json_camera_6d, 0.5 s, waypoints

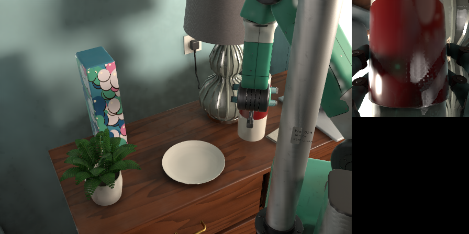R 240 -69 1171, 21 -8 98, -97 -10 20, 84, tips 19 -52 148, 18 47 147, -18 46 148, -18 -51 147. Camera 854, -4 -80 -60
{"arm": {"position": [0.240, -0.069, 1.171], "rotation": [-0.085, 0.992, 0.096, -0.974, -0.103, 0.200], "gripper": 0.084, "thumb": [0.019, -0.052, 0.148], "index": [0.018, 0.047, 0.147], "middle": [-0.018, 0.046, 0.148], "ring": [-0.018, -0.051, 0.147]}}

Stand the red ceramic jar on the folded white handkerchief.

{"arm": {"position": [0.343, -0.080, 1.181], "rotation": [-0.261, 0.951, 0.166, -0.828, -0.309, 0.469], "gripper": 0.069, "thumb": [0.018, -0.028, 0.146], "index": [0.018, 0.008, 0.140], "middle": [-0.018, 0.009, 0.140], "ring": [-0.018, -0.008, 0.140]}}
